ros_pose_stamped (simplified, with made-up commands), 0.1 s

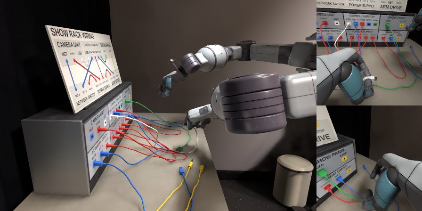R 783 -445 1002, 44 17 -88, 36 -93 0, 21, tips 24 29 133, 25 87 135, 9 54 92. L 609 -224 896, 11 -54 -83, -98 -19 -1, 0, tips 24 -45 134, 28 -68 137, 9 -56 79. Base. Camera 691 762 1275, 9 -96 -26, -100 -9 -1
right_pose: {position: {x: 0.7829, y: -0.4453, z: 1.0016}, orientation: {x: -0.953, y: -0.177, z: -0.240, w: 0.047}}
right_gripper: {position: 0.0213}
right_thumb: {thumb_x: 0.0240, thumb_y: 0.0288, thumb_z: 0.1332}
right_index: {index_x: 0.0250, index_y: 0.0871, index_z: 0.1354}
right_middle: {middle_x: 0.0089, middle_y: 0.0540, middle_z: 0.0923}
left_pose: {position: {x: 0.6087, y: -0.2243, z: 0.8964}, orientation: {x: 0.739, y: -0.609, z: 0.225, w: 0.180}}
left_gripper: {position: 0.0000}
left_thumb: {thumb_x: 0.0238, thumb_y: -0.0446, thumb_z: 0.1336}
left_index: {index_x: 0.0276, index_y: -0.0677, index_z: 0.1367}
left_middle: {middle_x: 0.0085, middle_y: -0.0559, middle_z: 0.0788}
base: {forward: 0.0000, left: 0.0000, turn_left: 0.000}

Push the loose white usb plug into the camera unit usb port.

right_pose: {position: {x: 0.7826, y: -0.4454, z: 1.0016}, orientation: {x: -0.953, y: -0.177, z: -0.240, w: 0.046}}
right_gripper: {position: 0.0214}
right_thumb: {thumb_x: 0.0244, thumb_y: 0.0285, thumb_z: 0.1331}
right_index: {index_x: 0.0251, index_y: 0.0866, index_z: 0.1355}
right_middle: {middle_x: 0.0089, middle_y: 0.0544, middle_z: 0.0919}
left_pose: {position: {x: 0.6144, y: -0.1622, z: 0.9093}, orientation: {x: 0.754, y: -0.592, z: 0.214, w: 0.187}}
left_gripper: {position: 0.0001}
left_thumb: {thumb_x: 0.0288, thumb_y: -0.0716, thumb_z: 0.1166}
left_index: {index_x: 0.0337, index_y: -0.0407, index_z: 0.1168}
left_middle: {middle_x: 0.0086, middle_y: -0.0554, middle_z: 0.0782}
base: {forward: -0.0001, left: -0.0001, turn_left: 0.000}
